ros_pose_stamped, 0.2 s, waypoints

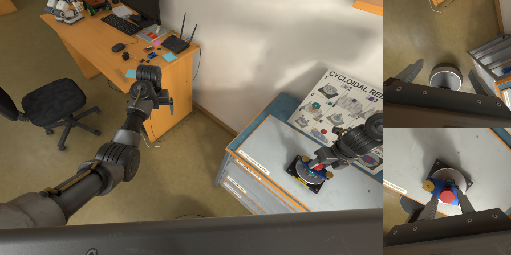R 352 -522 107, 1 0 -100, -4 -100 0, 46. L 621 121 148, 0 0 -100, 0 -100 0, 110. Base. Camera 121 -4 769, 55 -3 -83, -5 -100 0
right_pose: {position: {x: 0.3523, y: -0.5217, z: 0.1074}, orientation: {x: -1.000, y: 0.019, z: -0.003, w: 0.001}}
right_gripper: {position: 0.0464}
left_pose: {position: {x: 0.6215, y: 0.1207, z: 0.1481}, orientation: {x: -1.000, y: 0.000, z: 0.000, w: 0.000}}
left_gripper: {position: 0.1100}
base: {forward: 0.0000, left: 0.0000, turn_left: 0.000}

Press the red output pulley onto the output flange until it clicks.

right_pose: {position: {x: 0.3514, y: -0.5218, z: 0.1201}, orientation: {x: -1.000, y: 0.020, z: -0.003, w: 0.001}}
left_pose: {position: {x: 0.6214, y: 0.1210, z: 0.1482}, orientation: {x: -1.000, y: 0.000, z: 0.000, w: 0.000}}
